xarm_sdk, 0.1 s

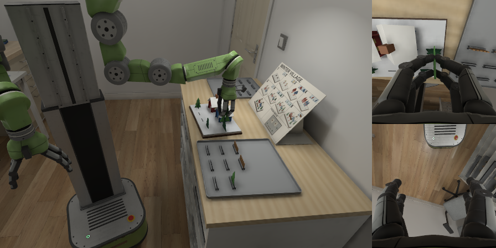R 367 -125 1006, 0 0 -100, 0 100 0, 126, tips 18 -74 147, 18 74 147, -18 74 147, -18 -74 147. L 282 638 973, 1 -1 -100, 96 -28 1, 0, tips 19 7 145, 18 -5 146, -18 -6 145, -18 4 146. Base. Camera 982 42 1524, -72 40 -57, 46 89 3
right.set_servo_cartesian([366.9, -124.7, 1006.3, -179.9, -0.1, -180.0])
right.set_gripper_position(850)
right.move_thumb(18.4, -73.8, 146.7)
right.move_index(18.4, 73.6, 146.7)
right.move_middle(-18.4, 73.6, 146.7)
right.move_ring(-18.4, -73.6, 146.7)
left.set_servo_cartesian([282.3, 637.5, 973.1, 179.2, 0.3, 74.0])
left.set_gripper_position(0)
left.move_thumb(18.6, 6.9, 145.5)
left.move_index(18.4, -5.5, 145.8)
left.move_middle(-18.4, -5.6, 145.0)
left.move_ring(-18.4, 3.8, 145.5)
base.move(0.0, 0.0, 0.0)

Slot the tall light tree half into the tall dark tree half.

right.set_servo_cartesian([367.0, -124.4, 1006.3, -179.9, -0.1, -180.0])
left.set_servo_cartesian([282.9, 637.3, 960.2, 178.9, 0.6, 74.0])
left.move_thumb(18.6, -16.6, 131.2)
left.move_index(18.4, 28.0, 122.4)
left.move_middle(-18.4, 26.4, 123.0)
left.move_ring(-18.4, -29.1, 122.6)
base.move(-0.1, 0.1, 0.0)
